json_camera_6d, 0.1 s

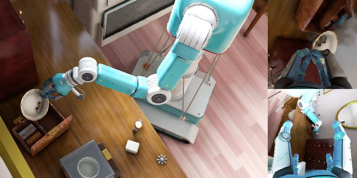R -13 -532 1599, -16 99 0, -87 -14 -47, 126, tips 0 -73 123, 72 0 123, 0 72 123, -72 0 123. L -339 17 1627, -81 40 42, 37 91 -17, 4, tips 0 8 122, 8 0 123, 0 -9 123, -6 0 123. Camera 2430, 11 -40 -91
{"right": {"position": [-0.013, -0.532, 1.599], "rotation": [0.462, 0.071, -0.884, -0.873, -0.141, -0.468], "gripper": 0.126, "thumb": [0.000, -0.073, 0.123], "index": [0.072, 0.000, 0.123], "middle": [0.000, 0.072, 0.123], "ring": [-0.072, 0.000, 0.123]}, "left": {"position": [-0.339, 0.017, 1.627], "rotation": [0.455, -0.014, 0.890, 0.366, 0.914, -0.173], "gripper": 0.004, "thumb": [0.000, 0.008, 0.122], "index": [0.008, 0.000, 0.123], "middle": [0.000, -0.009, 0.123], "ring": [-0.006, 0.000, 0.123]}}

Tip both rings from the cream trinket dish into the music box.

{"right": {"position": [-0.013, -0.532, 1.600], "rotation": [0.463, 0.072, -0.884, -0.872, -0.141, -0.468], "gripper": 0.126, "thumb": [0.000, -0.073, 0.123], "index": [0.072, 0.000, 0.123], "middle": [0.000, 0.072, 0.123], "ring": [-0.072, 0.000, 0.123]}, "left": {"position": [-0.336, 0.029, 1.627], "rotation": [0.333, -0.072, 0.940, 0.335, 0.941, -0.047], "gripper": 0.000, "thumb": [0.001, -0.004, 0.114], "index": [-0.021, -0.004, 0.100], "middle": [0.003, 0.020, 0.101], "ring": [0.016, -0.004, 0.106]}}
